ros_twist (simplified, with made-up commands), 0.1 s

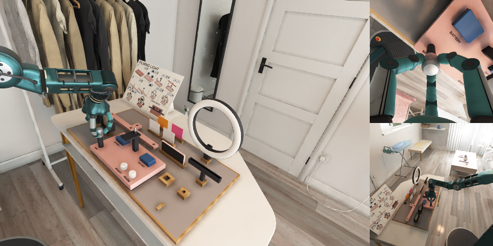R 489 268 122, 0 -1 -100, 78 -62 0, 26, tips 0 -22 152, 18 10 152, -18 11 152. Base. Camera 672 -444 595, 21 84 -51, 98 -18 11

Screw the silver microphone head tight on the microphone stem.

twist: {linear: {x: 0.001, y: 0.002, z: 0.003}, angular: {x: -0.03, y: -0.03, z: -2.04}}
gripper: {position: 0.012}
thumb: {thumb_x: 0.000, thumb_y: 0.000, thumb_z: 0.000}
index: {index_x: 0.013, index_y: 0.004, index_z: 0.004}
middle: {middle_x: 0.000, middle_y: 0.000, middle_z: 0.000}
cmd_vel: {linear: {x: 0.000, y: 0.000}, angular: {z: 0.00}}
